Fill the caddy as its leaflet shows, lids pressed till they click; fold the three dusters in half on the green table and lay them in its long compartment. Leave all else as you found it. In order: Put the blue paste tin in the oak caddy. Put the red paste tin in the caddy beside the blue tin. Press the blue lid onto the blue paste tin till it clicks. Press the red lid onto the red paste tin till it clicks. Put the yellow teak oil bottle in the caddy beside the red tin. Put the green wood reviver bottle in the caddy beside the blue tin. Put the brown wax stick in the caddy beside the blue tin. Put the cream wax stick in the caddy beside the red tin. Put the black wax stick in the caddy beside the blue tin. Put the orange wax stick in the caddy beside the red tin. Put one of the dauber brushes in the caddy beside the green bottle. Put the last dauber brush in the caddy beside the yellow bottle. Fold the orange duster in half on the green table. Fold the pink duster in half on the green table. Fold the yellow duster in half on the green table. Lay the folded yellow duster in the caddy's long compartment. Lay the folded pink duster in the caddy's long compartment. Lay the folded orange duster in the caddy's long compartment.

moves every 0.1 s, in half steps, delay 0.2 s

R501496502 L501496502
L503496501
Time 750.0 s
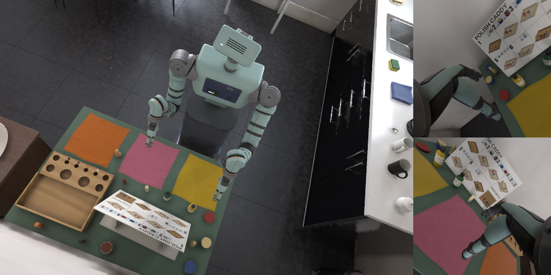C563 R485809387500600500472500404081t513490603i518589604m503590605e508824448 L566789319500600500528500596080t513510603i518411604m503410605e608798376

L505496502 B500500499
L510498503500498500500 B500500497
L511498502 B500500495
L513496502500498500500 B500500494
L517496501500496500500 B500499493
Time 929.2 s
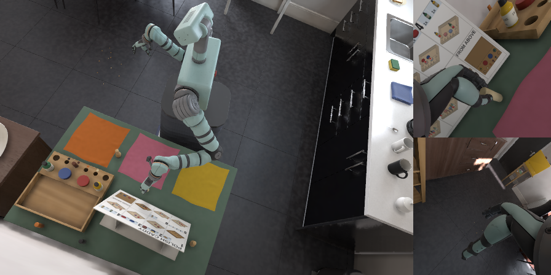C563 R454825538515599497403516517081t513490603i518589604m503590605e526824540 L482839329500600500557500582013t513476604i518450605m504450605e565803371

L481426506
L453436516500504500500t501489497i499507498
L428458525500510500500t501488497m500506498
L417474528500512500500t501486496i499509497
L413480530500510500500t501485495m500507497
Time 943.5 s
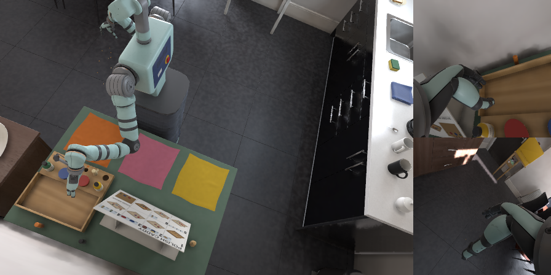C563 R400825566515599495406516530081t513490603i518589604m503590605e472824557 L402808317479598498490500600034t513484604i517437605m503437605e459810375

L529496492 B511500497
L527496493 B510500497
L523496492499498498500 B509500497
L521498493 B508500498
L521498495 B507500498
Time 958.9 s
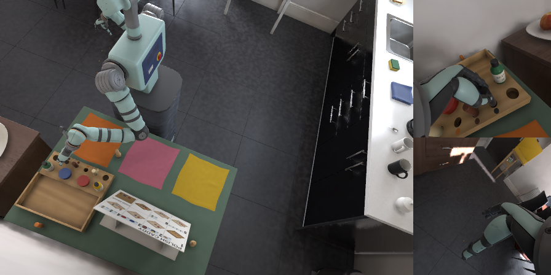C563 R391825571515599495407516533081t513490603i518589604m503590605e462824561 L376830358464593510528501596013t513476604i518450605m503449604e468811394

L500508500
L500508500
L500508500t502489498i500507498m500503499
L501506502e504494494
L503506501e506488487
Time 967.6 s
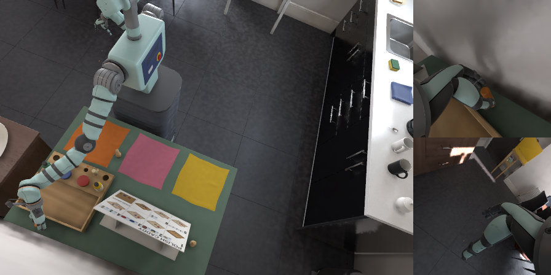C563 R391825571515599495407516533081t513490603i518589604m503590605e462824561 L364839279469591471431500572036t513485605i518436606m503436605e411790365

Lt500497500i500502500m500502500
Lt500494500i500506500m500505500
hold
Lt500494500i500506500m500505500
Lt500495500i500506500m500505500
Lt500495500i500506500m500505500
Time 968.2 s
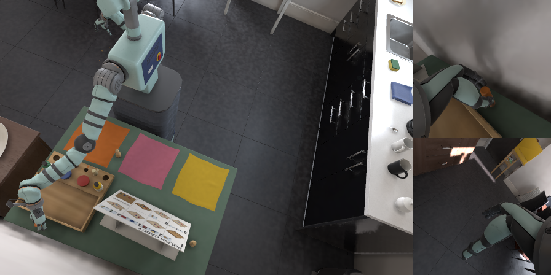C563 R391825571515599495407516533081t513490603i518589604m503590605e462824561 L364839279469591471431500572027t513480605i517441606m503440605e411790365

Lt500495500i500506500m500505500
Lt500495500i500506500m500505500
Lt500500499i500501499m500505500
Lt500496499i500504499m500501500
Lt501488497i500507498m500501499
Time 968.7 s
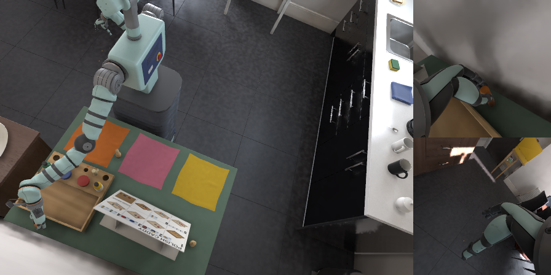C563 R391825571515599495407516533081t513490603i518589604m503590605e462824561 L364839279469591471431500572015t513475605i518448606m503447605e411790365

Lt502482495i500511497m501503498
hold
Lt501484495i499511496m501506498
hold
Li498511496
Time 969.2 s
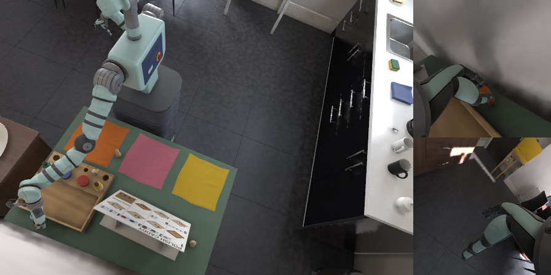C563 R391825571515599495407516533081t513490603i518589604m503590605e462824561 L364839279469591471431500572013t513474605i519449606m504447605e411790365

Lt502483495
Lt502483494i499511496
L503488501i499512496
L503476501t502482494
L503454501m500506497
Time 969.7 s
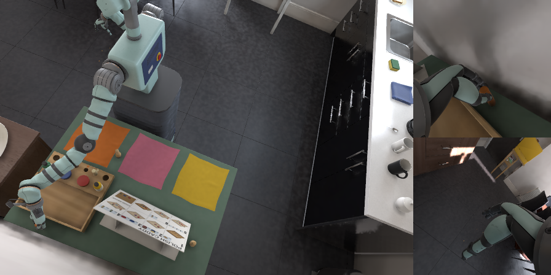C563 R391825571515599495407516533081t513490603i518589604m503590605e462824561 L364839279469591471431500572012t513474605i518450606m504447605e411790365

L503432503
L506424511e520494491
L510426518e525500493
L517434532500506500500
L526446546501514497500
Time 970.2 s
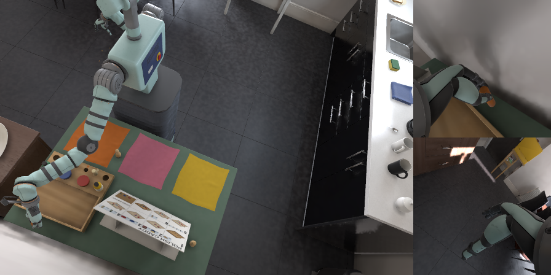C563 R391825571515599495407516533081t513490603i518589604m503590605e463824561 L365826280469590471431500572012t513473605i517449606m504447605e415789363

L532460557501516497500
L536472562501516497500
L538480561501518497500e556534521
L535486560502518499500e556528521
L531492555502522499500
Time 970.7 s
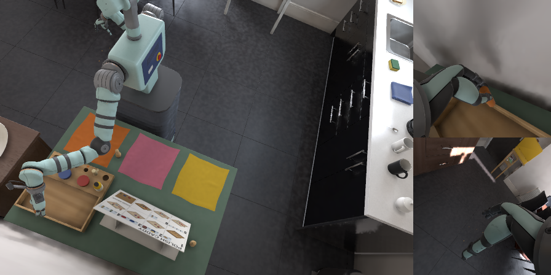C563 R391825571515599495407516533081t513490603i518589604m503590605e462824561 L370814291467591474438500579012t513473605i517449606m504447605e428798367

L529494547501528497500
L529494547501530497500
L531494548502530499500
L532494550502530499500
L531496553502530499500e567498522
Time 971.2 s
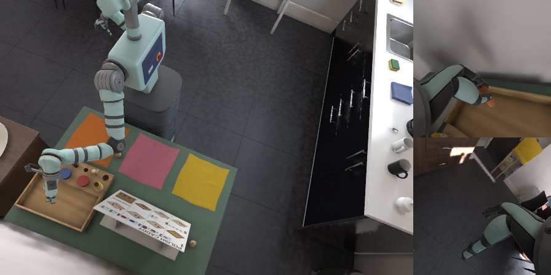C563 R391825571515599495407516533081t513490603i518589604m503590605e462824561 L380811308463591483460501592012t513473605i517449606m504447605e444804372

L530498551502530499500
L530500551502530499500
L529500549502530499500
L529502547502530499500
L529506554502530499500
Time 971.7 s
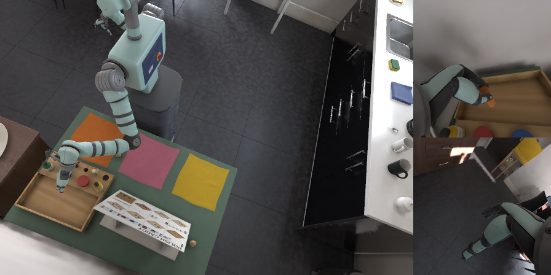C563 R391825571515599495407516533081t513490603i518589604m503590605e463824561 L387811320461592492484501599012t513473605i517449606m504447605e462804379

L532510563500530500500
L535514564500530500500
L532516563501530502500
L528524558501528502500
L523532549500526500500
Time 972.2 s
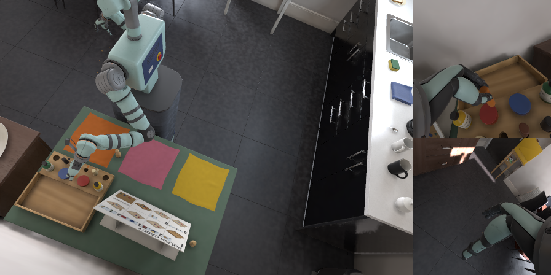C563 R391825571515599495407516533081t513490603i518589604m503590605e462824561 L397813337462592504515502599012t513473605i517449606m504447605e478802391

L515540537502516499500
L508546523502506499500
L504540511
L502526506
L501510504e504498505
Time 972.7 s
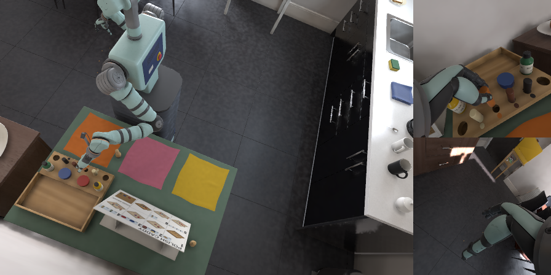C563 R391825571515599495407516533081t513490603i518589604m503590605e463824561 L402823349463592511532502595012t513473605i517449606m504447605e485804407

L501502502
hold
hold
hold
hold
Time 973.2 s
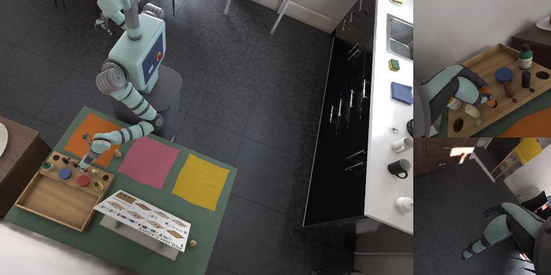C563 R391825571515599495407516533081t513490603i518589604m503590605e463824561 L402827350463592511533502595012t513473605i517449606m504447605e485804409

hold
L497496499
hold
L500498500
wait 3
L500498500
L500502500501500502500
L500506500e505496502
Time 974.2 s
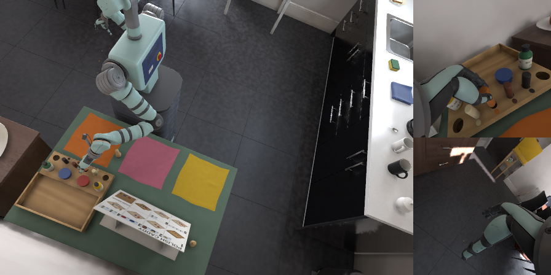C563 R391825571515599495407516533081t513490603i518589604m503590605e463824561 L402827350463592511533502595012t513473605i517449606m504447605e485805409

L500508500499500503500e510492499
L500508500e509490497
L500506500501500502500e508492497
L500506500
L500508500
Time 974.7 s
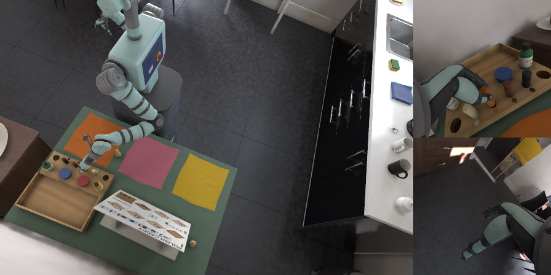C563 R391825571515599495407516533081t513490603i518589604m503590605e462824561 L402829350461592511532503595012t513473605i517449606m504447605e487803409

L500508500
L500508500
L501508502e504496499
L501508502e507492496
L500508500e506492494
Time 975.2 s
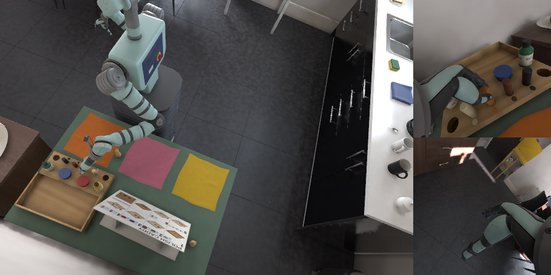C563 R391825571515599495407516533081t513490603i518589604m503590605e463824561 L402832350461591511533503595012t513473605i517449606m504447605e486804410

L500506500e504492494
L500506500e502498499
L500504500
L500502500
L500500500
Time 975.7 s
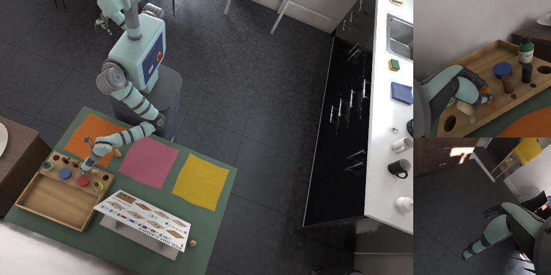C563 R391825571515599495407516533081t513490603i518589604m503590605e463824561 L402835350461591511532503595012t513473605i517449606m504447605e488802409

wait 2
Lt502489497i500508497m500504499
Lt500498500i500501500m500501500
Lt500501500i500499500m500499500
Lt500501500i499498500m500498500
Lt500502500i500498500m500498500
Lt500502500i500498500m500497500
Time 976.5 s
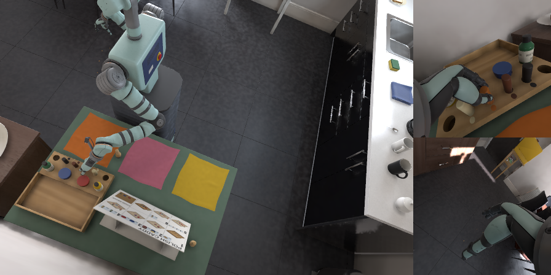C563 R391825571515599495407516533081t513490603i518589604m503590605e462824561 L402835350461591511533503595015t513475605i518448606m503446605e488802409

Lt500506499i500492499m500493500
Li500493499m500495500
Lm500498500
Lt500501500i500499500
hold
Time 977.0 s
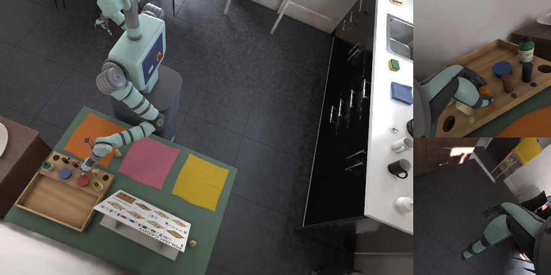C563 R391825571515599495407516533081t513490603i518589604m503590605e462824561 L402836350461591511533503595028t513481604i517441605m503440605e488802409

hold
L501486502t500504500i500496500m500495500
L501470502t500505500i500495500
L498444501
L497428499499502498500m500498500
L496440499496508495500
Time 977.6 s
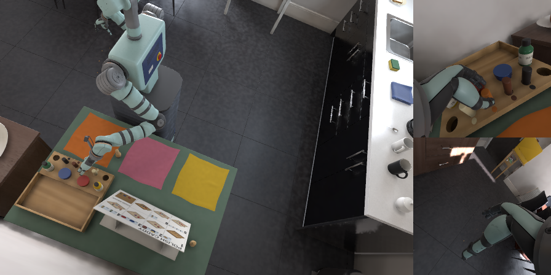C563 R391825571515599495407516533081t513490603i518589604m503590605e462824561 L402831350461591511532503595035t513485604i517437605m503437605e488801408

L494460500494514489500
L494472500493520486500
L494480500490522484500
L492484501490522484500
L492486501490522484500e490490472
